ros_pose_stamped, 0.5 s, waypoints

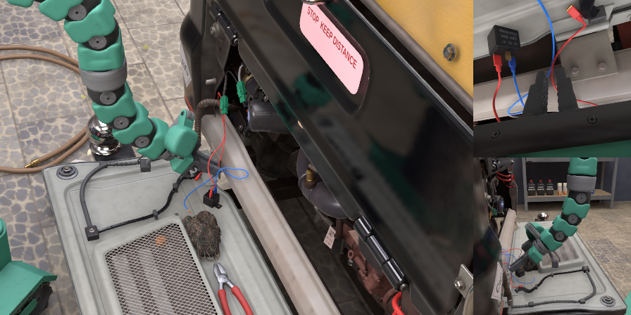R 486 -536 78, 52 -60 -61, 76 66 0, 13. Camera -773 -1098 1242, 72 29 -63, 42 -91 6
pose: {position: {x: 0.4864, y: -0.5355, z: 0.0778}, orientation: {x: 0.373, y: 0.816, z: -0.181, w: 0.401}}
gripper: {position: 0.0129}

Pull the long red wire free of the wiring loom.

pose: {position: {x: 0.4867, y: -0.5355, z: 0.0784}, orientation: {x: 0.374, y: 0.816, z: -0.181, w: 0.402}}
gripper: {position: 0.0049}
